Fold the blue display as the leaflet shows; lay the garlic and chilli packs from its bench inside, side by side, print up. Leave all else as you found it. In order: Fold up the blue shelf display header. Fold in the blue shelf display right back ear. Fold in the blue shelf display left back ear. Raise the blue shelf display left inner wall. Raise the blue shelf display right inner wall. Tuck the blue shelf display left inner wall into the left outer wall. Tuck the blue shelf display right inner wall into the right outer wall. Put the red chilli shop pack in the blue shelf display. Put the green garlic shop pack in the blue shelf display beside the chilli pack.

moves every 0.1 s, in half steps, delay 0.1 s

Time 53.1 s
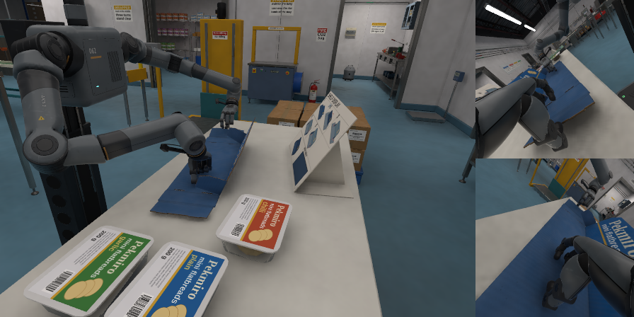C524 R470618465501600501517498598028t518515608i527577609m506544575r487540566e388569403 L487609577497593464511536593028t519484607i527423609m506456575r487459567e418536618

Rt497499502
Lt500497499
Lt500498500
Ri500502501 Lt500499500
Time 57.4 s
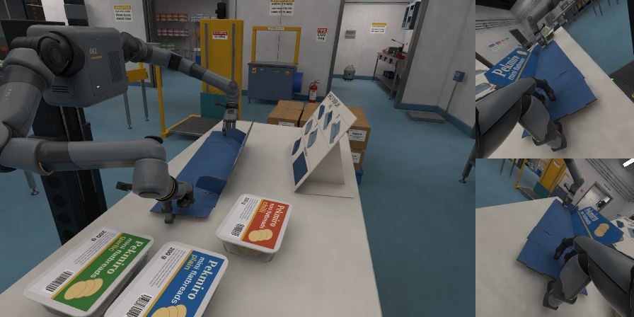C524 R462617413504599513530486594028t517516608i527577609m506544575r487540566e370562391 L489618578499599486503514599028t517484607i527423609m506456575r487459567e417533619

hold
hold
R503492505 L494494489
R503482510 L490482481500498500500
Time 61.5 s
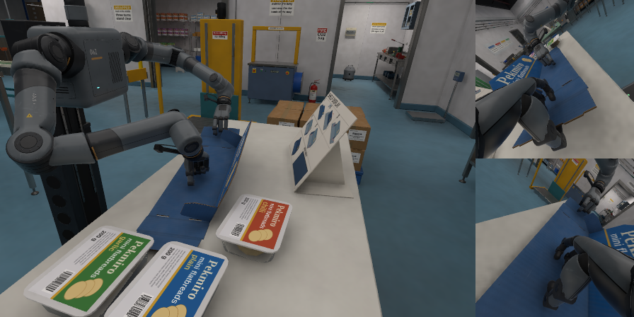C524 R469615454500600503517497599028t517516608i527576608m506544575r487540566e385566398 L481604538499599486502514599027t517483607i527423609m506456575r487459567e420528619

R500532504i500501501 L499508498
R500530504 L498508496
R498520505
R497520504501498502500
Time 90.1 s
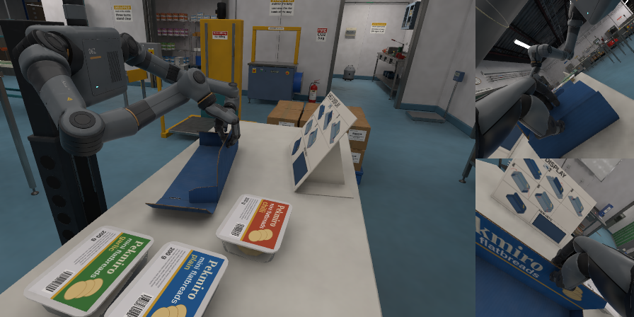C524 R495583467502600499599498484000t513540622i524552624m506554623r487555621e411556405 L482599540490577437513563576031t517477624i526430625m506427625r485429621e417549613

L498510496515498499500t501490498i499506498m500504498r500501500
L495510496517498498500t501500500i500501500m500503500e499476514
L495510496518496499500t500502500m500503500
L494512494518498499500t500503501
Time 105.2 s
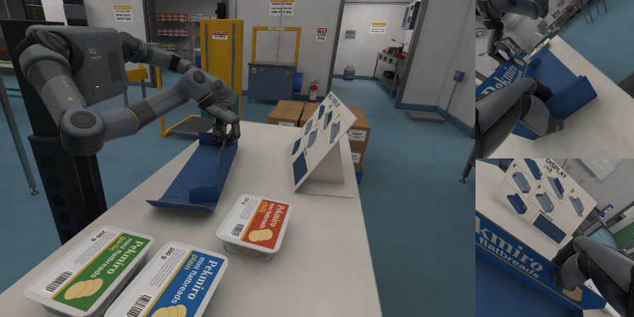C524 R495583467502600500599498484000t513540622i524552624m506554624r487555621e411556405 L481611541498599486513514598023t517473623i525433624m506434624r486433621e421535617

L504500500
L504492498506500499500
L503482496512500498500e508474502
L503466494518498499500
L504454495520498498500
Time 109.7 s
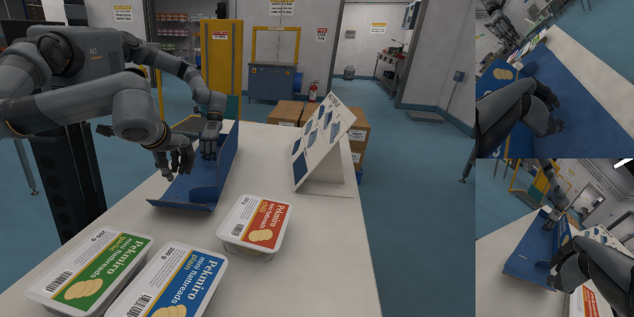C524 R464580397504599516530483594016t517531624i525563624m506563625r486563621e371543381 L473611498500600500513500599026t517474623i525432624m506432625r486432621e438542597

R493582449508474498500 L500518500
R495588471504484500500 L501516502
R496592488503492501500 L501512502
R498586496503498501500 L498510501
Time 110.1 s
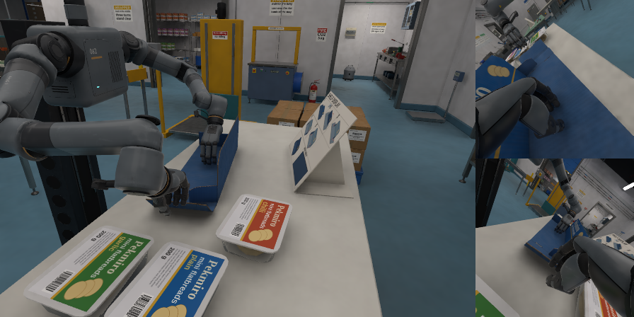C524 R463600388503597523512477596016t517531624i525563624m506563625r486563621e382550386 L474614497500600500513500599026t517474623i525432624m506432625r486432621e438544596

R500570500 L498512501
R503550501500500500500 L498514501
R502526499 Lt500499500
Lt501495500i500502500m500502500
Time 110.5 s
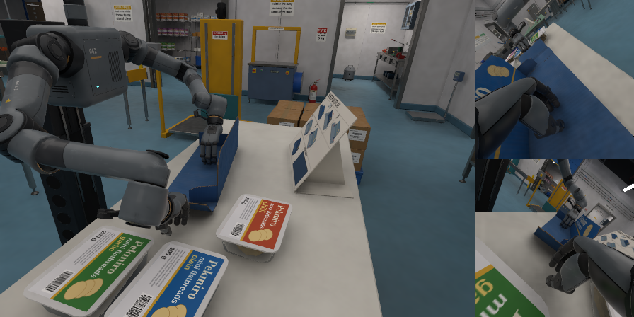C524 R463611388503597524512476596016t517531624i525563624m506563625r486563621e385554388 L474614497500600500513500599026t517475623i525433624m506432624r486432621e438544596

Lt501492499i500503500
hold
Lt501494499
Lt500496500i500502500
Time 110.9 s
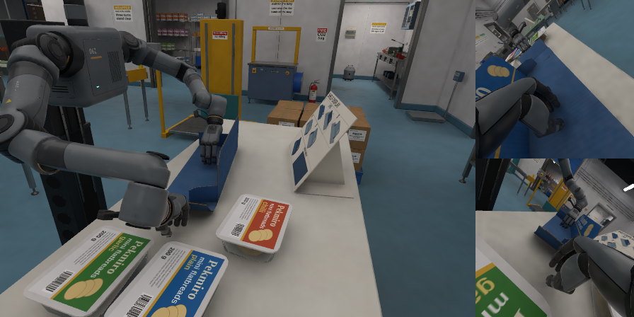C524 R463611387503597524512476596016t517531624i525563624m506563625r486563621e385554388 L474614497500600500513500599021t517471623i525434624m506434624r486432621e438544596

R504500498 Lt500499500i500501500
Lt500501500i500499500m500499500
R504502500
hold
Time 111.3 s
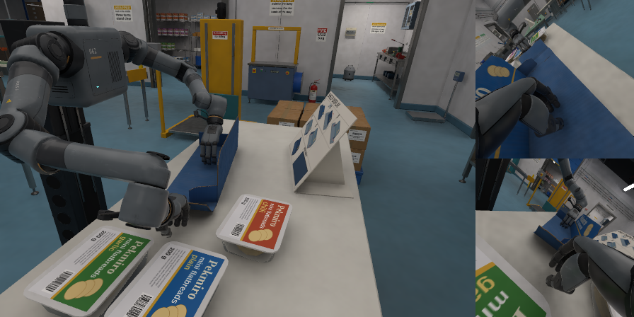C524 R463611387503597524512476596016t517531624i525563624m506563625r486563621e385554388 L474614497500600500513500599021t517471623i525434624m506433624r486432621e438544596

hold
R502502517508502498500t500499500r500501500 L499516503t500502500
R505504534514502497500t500499500r500500499 L499518503
R506506540519500497500t501500500 Lt500502501
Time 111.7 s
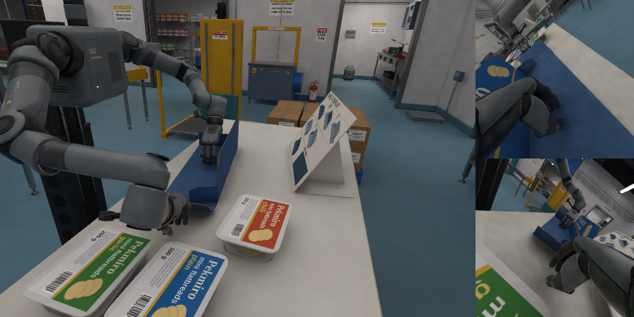C524 R463611390504596528513472595016t517530624i525563624m506563625r486563621e385554389 L474614497500600500513500599022t517472623i525434624m506433624r486432621e438544596

R508506539521500498500t500501500 L499520503t500500501
R507506537522500499500 Lt500499500i500499500
R507500535523500497500t500497500i500503500m500503500r500503501 Lt500499500
R507486535521500498500t500495500i500505500m500506500r500505501
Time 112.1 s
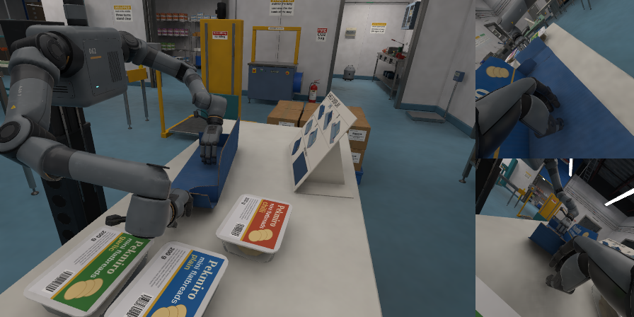C524 R464611400506589544512455589016t517531624i525564624m506563625r486563620e386559392 L474615497500600500513500599022t517472623i525434624m506433624r486432621e438544596

R508476539520500498500m500507499
R509472541517500498500e491504500 Lt500498500i500500501
R508476536512500498500m500504500
R505488522
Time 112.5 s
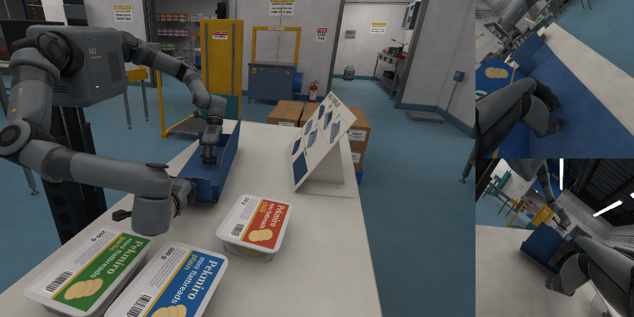C524 R465606407508584554511445583025t517526624i525568624m506568624r486568621e384560393 L474614497500600500513500599022t517472623i525434624m506433624r486432621e438544596

R505496509503500501500m500502501
Lt500499500
Li500499500
Lt500500501i500498500
Rm500501501
Rm500500501 Lt500501501
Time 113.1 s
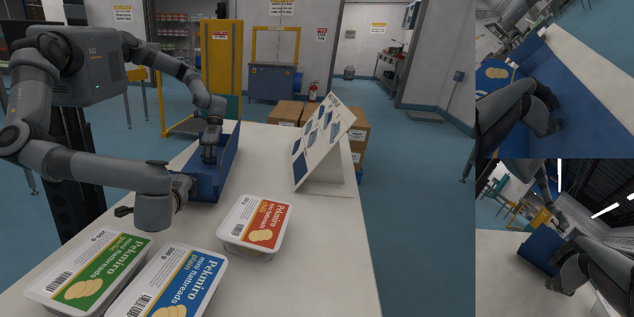C524 R465605409508583556511444582026t517526624i525568624m506569624r486568621e384561393 L474614497500600500513500599022t517472623i525435624m506433624r486432621e438544596

R505504502
hold
hold
hold
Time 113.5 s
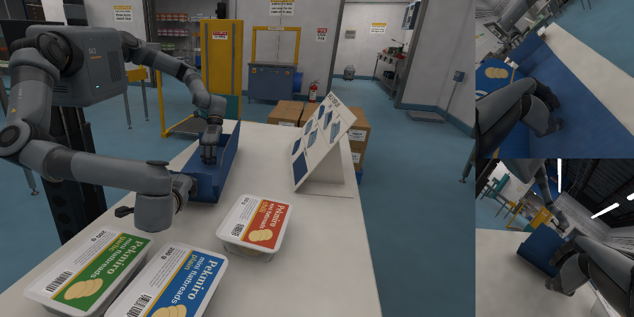C524 R465605409508583556511444582026t517526624i525568624m506568625r486568621e384561393 L474614497500600500513500599022t517472623i525434624m506433624r486432621e438544596

R506490519503500501500t500499500i500501500m500502500r500501500
R508478539506500499500t500498500i500502500m500503500r500502500
R509472550506500499500m500504500
R509472554506500499500
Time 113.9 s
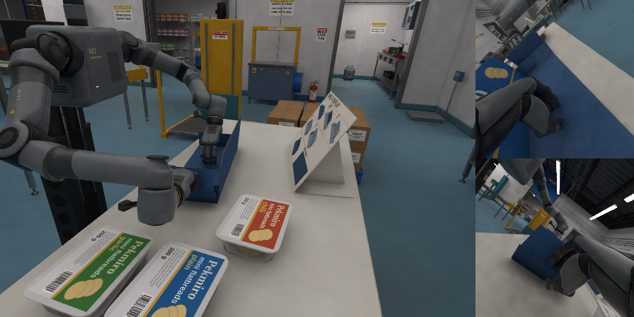C524 R466602415508581558511441580027t517525624i526569624m506568624r485569621e383562393 L474614497500600500513500599022t517472623i525434624m506433624r486432621e438544596

R510484552t500499500m500503500
R509500543
R508506527
Ri500502501
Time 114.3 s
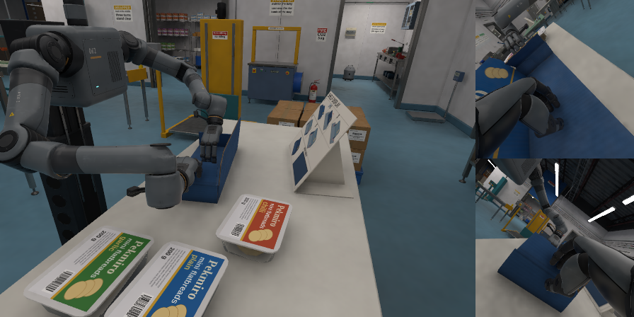C524 R468599425509580560510440579030t517524624i526569624m506572624r485570621e380564395 L474614497500600500513500599022t517472623i525434624m506433624r486432621e438544596

Rm500500501
hold
R503504501i500503501m500498500
Rt500501500i500501500r500499500
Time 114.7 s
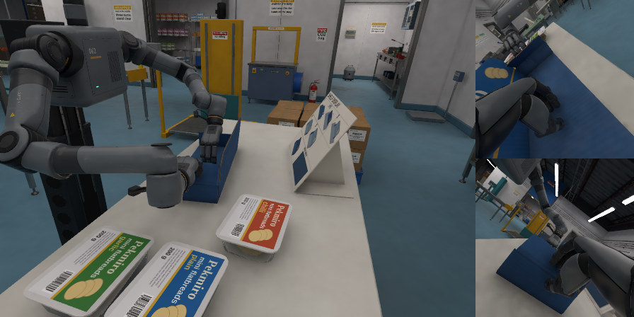C524 R468599425509580560510439579030t517524624i526569625m506572625r485570621e380564395 L474614497501600500513500599022t517472623i525434624m506433624r486432621e438544596

R505504504496500502500m500497500
R505506509490500503500m500498500
R505508513485500501500i500500501
R504512516481500503500i500500501
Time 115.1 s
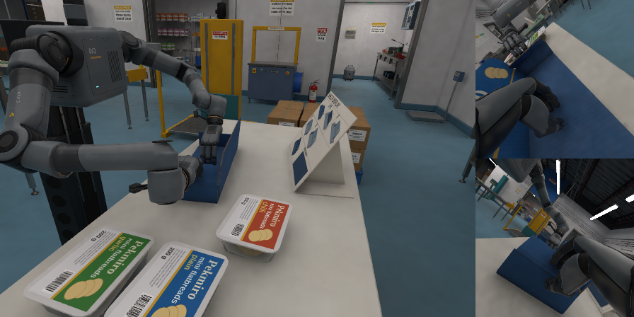C524 R468599427508583555511444582028t517525624i526569625m506568624r485569621e380564394 L474614497501600500513500599022t517472623i525434624m506433624r486432621e438544596

R506514515481500503500i500499500
R506518515480500504500
R505524513480500504500
R505526513480500504500m500503502
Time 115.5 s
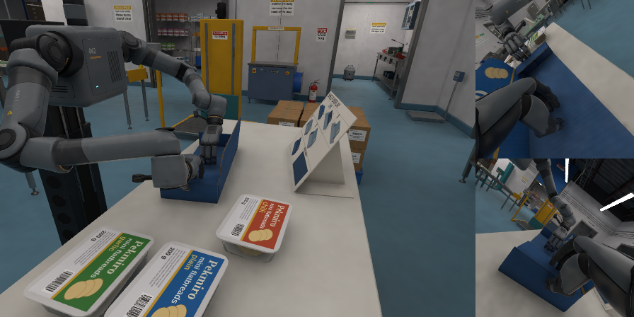C524 R468601429506589544512455589026t517525624i525568625m506567623r485569621e379563394 L474614497501600500513500599022t517472623i525434624m506433624r486432621e438544596

R505526509477500503500e500490491
R503526505475500504500t500501500m500502501r500499500e501488488
R504520503477500503500m500498500e501488490
R504522503477500503500m500499500r500499500
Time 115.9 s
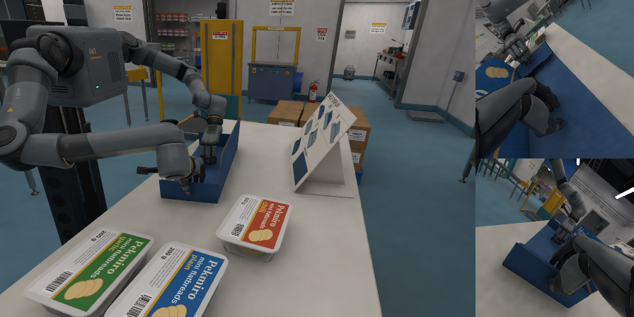C524 R468605431504596528512472595028t517525624i526569625m506571625r486568621e380560392 L474614497501600500513500599022t517472623i525434624m506433624r486432621e438544596

R503526501475500504500t500504499i500497499m500498499r500495500
R503526501475500504500t500507499i500495499m500497499
R504526498477500503500r500498499
R504526498480500504500t501506499r500498499
